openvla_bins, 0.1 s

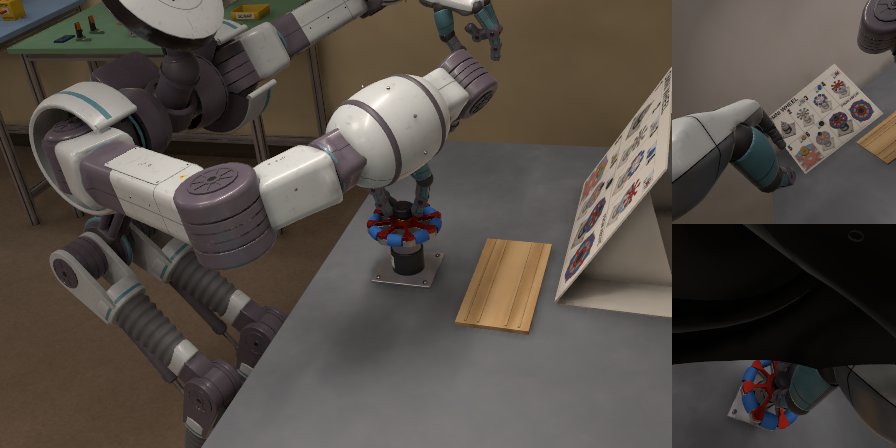R 118 -34 1370, 13 86 50, -88 -13 45, 31, tips 21 32 153, 34 82 155, 9 84 154. L 279 -326 1499, 43 83 36, -77 12 63, 22, tips 21 -29 153, 22 -87 155, 9 -55 92. Camera 815, -13 -85 -50

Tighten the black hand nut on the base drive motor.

128 128 128 130 130 131 27 128 131 127 128 128 127 128 127 128 128 128 128 128 128 128 48 128 128 128 128 128 128 128 128 128
